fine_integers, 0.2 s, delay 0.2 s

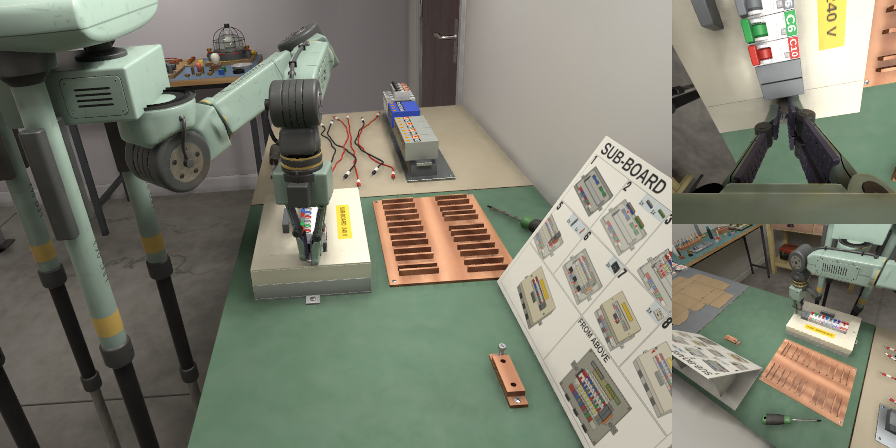R 467 -129 81, -1 0 -100, 98 -17 -1, 9. Base. Camera 521 -891 527, -1 88 -47, 100 -2 -6
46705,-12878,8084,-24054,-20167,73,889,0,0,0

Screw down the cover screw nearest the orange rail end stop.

46936,-13034,8083,-28317,-13516,50,18,-18,-1,0
